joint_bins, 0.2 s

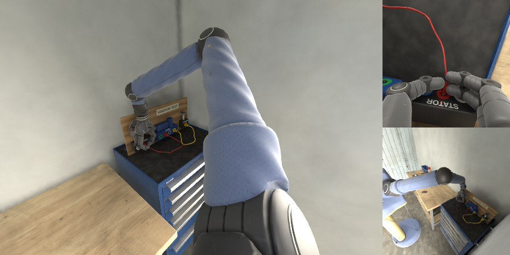R joints -38 125 11 93 -58 26 31, 693 -699 53, -2 0 -100, 10 99 0, 2, tips 0 -15 158, 15 8 159, -15 11 160. Torso joints 719. Base. Head -64 27. Camera 96 -91 604, 39 -80 -46, -90 -44 0

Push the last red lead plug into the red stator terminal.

128 128 128 128 128 128 128 0 128 136 123 128 121 125 128 121 124 128 128 128 128 128 128
